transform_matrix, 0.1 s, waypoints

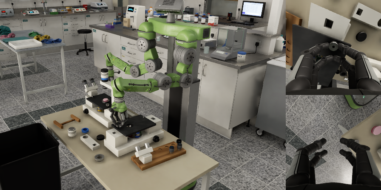R 179 -568 97, 0 1 -100, 58 81 0, 35, tips 18 -26 146, 18 25 147, -18 25 147, -18 -26 147. L 556 139 154, 0 0 -100, 32 -95 0, 17, tips 18 16 147, 18 -17 147, -18 -6 142, -18 6 142. Base. Camera 1373 1384 976, -57 -72 -39, -79 62 2
right matrix: -0.813 0.582 -0.002 0.179 0.582 0.813 0.005 -0.568 0.004 0.003 -1.000 0.097; gripper: 0.035; thumb: 0.018 -0.026 0.146; index: 0.018 0.025 0.147; middle: -0.018 0.025 0.147; ring: -0.018 -0.026 0.147
left matrix: 0.947 0.320 0.001 0.556 0.320 -0.947 0.002 0.139 0.001 -0.002 -1.000 0.154; gripper: 0.017; thumb: 0.018 0.016 0.147; index: 0.018 -0.017 0.147; middle: -0.018 -0.006 0.142; ring: -0.018 0.006 0.142
base: 0.000 0.000 0.000

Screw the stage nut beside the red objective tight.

right matrix: -0.813 0.582 -0.002 0.179 0.582 0.813 0.005 -0.568 0.004 0.003 -1.000 0.098; thumb: 0.018 -0.025 0.147
left matrix: 0.824 -0.566 0.001 0.559 -0.566 -0.824 0.002 0.155 0.000 -0.002 -1.000 0.154; gripper: 0.003; thumb: 0.018 0.002 0.140; index: 0.016 0.004 0.138; middle: -0.018 0.001 0.138; ring: -0.018 -0.001 0.138
base: 0.000 0.001 0.000
